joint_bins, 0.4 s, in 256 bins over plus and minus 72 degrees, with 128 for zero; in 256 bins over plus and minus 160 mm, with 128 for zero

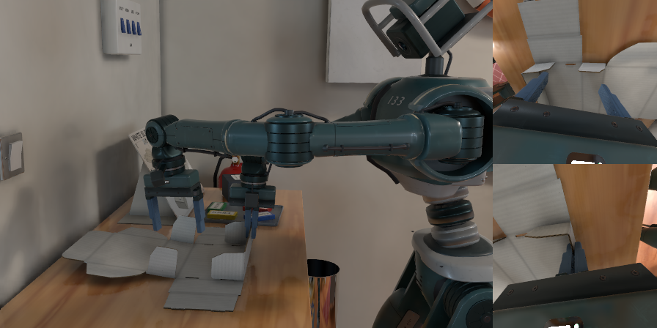R joints 66 27 -77 103 -112 95 -16, 430 -74 51, 4 1 -100, -100 4 -3, 3. L joints 89 16 -92 53 -82 91 -72, 581 112 126, -12 -8 -99, 94 -33 -9, 96. Torso joints 433. Base. Camera 387 1220 480, 4 -98 -19, -100 -5 1

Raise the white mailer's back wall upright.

128 128 128 128 128 128 128 0 122 116 123 107 119 117 145 224 128 128 128 128
